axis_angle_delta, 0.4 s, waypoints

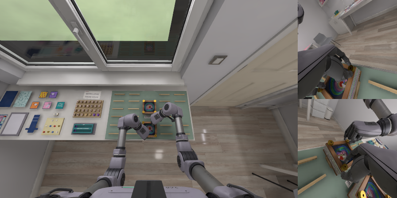R 338 -56 75, -2 3 -100, -49 87 4, 16, tips 15 25 124, 22 68 126, 5 44 74, -11 40 66, -27 37 59. L 237 45 77, -2 -3 -100, 72 70 -4, 7, tips 14 -32 124, 22 -62 125, 5 -45 63, -12 -43 56, -28 -40 51. Base. Head 0 69. Camera 216 0 924, 36 0 -93, 0 -100 0

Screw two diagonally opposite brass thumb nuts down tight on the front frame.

right position: -0.1 0.3 0.1; rotation: 0.01 0.04 1.00 17.5; gripper: 1.5; thumb: 0.0 0.1 0.0; index: 0.0 0.0 0.0; middle: 0.0 0.0 0.0; ring: 0.0 0.0 0.0; little: 0.0 0.0 -0.1
left position: -0.1 0.2 -0.1; rotation: 0.52 0.30 0.80 0.4; gripper: 0.0; thumb: 0.3 -0.3 0.0; index: 0.0 0.4 -0.1; middle: 0.0 0.1 0.2; ring: 0.0 0.1 0.2; little: 0.0 0.1 0.1
base: 0.0 0.0 0.0
head: -0.1 0.0
